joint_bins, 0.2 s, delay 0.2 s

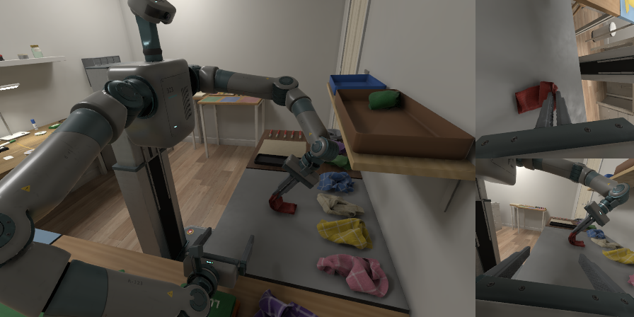R joints 41 77 -84 99 -13 59 -127, 401 -303 854, 0 97 -24, 100 0 -1, 125. L joints 85 2 -114 67 -55 86 -37, 510 -33 835, -58 4 -81, -81 5 59, 7. Torso joints 718. Camera 591 -769 1377, -27 85 -46, 96 28 -5

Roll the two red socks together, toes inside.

128 128 128 128 128 128 128 250 124 125 128 119 130 133 123 13 128
